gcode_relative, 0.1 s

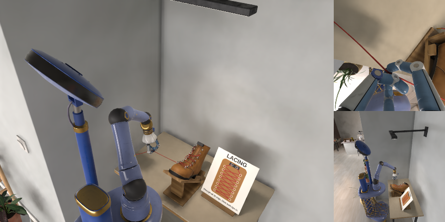R 437 217 961, -1 -22 -98, -5 -97 22, 10, tips 0 28 100, 5 0 131, -6 1 132. Base. Camera -517 -618 2174, 65 50 -57, 62 -79 2

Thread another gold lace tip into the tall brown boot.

G91 G1 X0.6 Y4.3 Z8.4 A0.8 B0.0 C0.3 S0.0
M100 (thumb) 0.0 -0.9 0.2
